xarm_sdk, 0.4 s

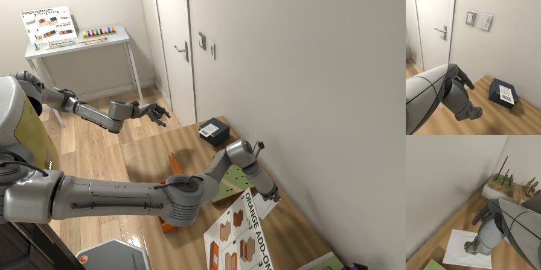R 811 -229 66, 31 6 -95, 12 -99 -2, 30, tips 13 19 134, 17 81 135, 7 48 68, -11 46 61. L 558 301 151, 63 -44 -64, -57 -82 0, 31, tips 13 -18 134, 16 -83 135, 7 -48 80, -11 -43 71. Base. Camera 364 -690 908, 27 70 -66, 92 -39 -4
right.set_servo_cartesian([810.5, -228.7, 65.6, -178.8, -18.1, 6.7])
right.set_gripper_position(244)
right.move_thumb(13.3, 18.6, 134.1)
right.move_index(16.9, 80.9, 135.3)
right.move_middle(6.5, 48.4, 68.4)
right.move_ring(-11.0, 46.3, 60.8)
left.set_servo_cartesian([558.0, 300.5, 151.0, -179.9, -49.9, -35.1])
left.set_gripper_position(256)
left.move_thumb(13.2, -18.0, 134.0)
left.move_index(15.9, -83.3, 135.5)
left.move_middle(7.1, -47.5, 80.1)
left.move_ring(-10.5, -43.1, 71.4)
base.move(0.0, 0.0, 0.0)

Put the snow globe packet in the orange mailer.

right.set_servo_cartesian([809.2, -228.6, 42.8, -178.9, -17.6, 6.7])
right.set_gripper_position(180)
right.move_thumb(14.4, 24.4, 134.3)
right.move_index(16.0, 75.6, 135.4)
right.move_middle(6.5, 47.5, 80.1)
right.move_ring(-11.0, 43.5, 71.6)
left.set_servo_cartesian([559.1, 301.2, 149.9, -179.9, -49.8, -35.1])
left.set_gripper_position(257)
left.move_thumb(13.1, -17.9, 134.0)
left.move_middle(7.1, -47.5, 80.0)
left.move_ring(-10.5, -43.1, 71.3)
base.move(-0.1, 0.0, 0.0)
